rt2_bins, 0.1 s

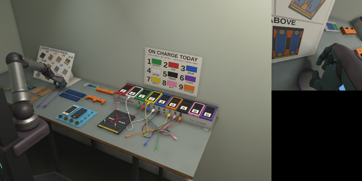R 590 261 835, 0 0 -100, 71 -70 0, 6, tips 18 32 106, 18 62 108, 6 44 74, -10 40 66, -21 39 60. Base. Camera -612 -1147 1802, 76 43 -49, 49 -87 0

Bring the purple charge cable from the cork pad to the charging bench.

0 128 128 125 128 128 128 238 128 128 128 128 128 128 128 128 128 128 128 128 128 128 128 128 128 128
